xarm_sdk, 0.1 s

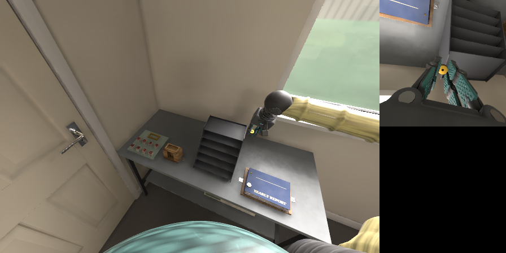R 582 -423 297, 34 -6 -94, 62 77 17, 18. Base. Head -11 43. Camera 132 -17 809, 72 -14 -68, -19 -98 0
arm.set_servo_cartesian([581.8, -423.2, 297.1, 169.5, 17.6, 138.1])
arm.set_gripper_position(133)
base.move(0.0, 0.0, 0.0)
head.move(-11.1, 43.0)

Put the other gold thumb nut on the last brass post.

arm.set_servo_cartesian([546.7, -437.3, 270.6, 174.4, 13.8, 146.9])
arm.set_gripper_position(0)
